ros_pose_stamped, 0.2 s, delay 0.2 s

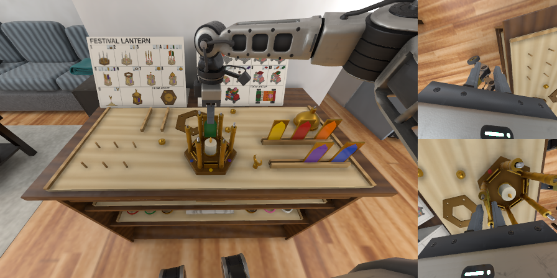R 496 -78 133, -1 1 -100, -99 15 1, 20. L 292 425 194, 0 0 -100, 81 -58 0, 30. Base. Head -9 46. Camera 120 -13 428, 69 -11 -72, -16 -99 0
right_pose: {position: {x: 0.4963, y: -0.0779, z: 0.1334}, orientation: {x: 0.653, y: -0.758, z: -0.004, w: 0.000}}
right_gripper: {position: 0.0204}
left_pose: {position: {x: 0.2923, y: 0.4252, z: 0.1942}, orientation: {x: 0.889, y: 0.457, z: 0.000, w: 0.001}}
left_gripper: {position: 0.0297}
base: {forward: 0.0000, left: 0.0000, turn_left: 0.000}
head: {pan: -0.158, tilt: 0.800}

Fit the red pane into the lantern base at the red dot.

right_pose: {position: {x: 0.4909, y: -0.1125, z: 0.1890}, orientation: {x: 0.652, y: -0.758, z: -0.004, w: 0.000}}
left_pose: {position: {x: 0.2920, y: 0.4253, z: 0.1943}, orientation: {x: 0.889, y: 0.457, z: 0.000, w: 0.001}}
